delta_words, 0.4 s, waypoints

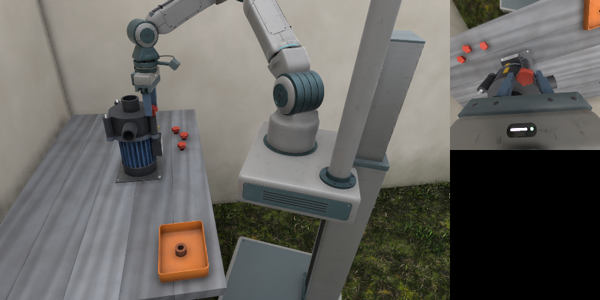R -226 378 859, 0 100 -1, -6 -1 -100, 47. Base. Camera 1401, 1 52 85, 100 -2 0

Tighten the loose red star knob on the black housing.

R near 1 ccw 22 close 21 B500500500
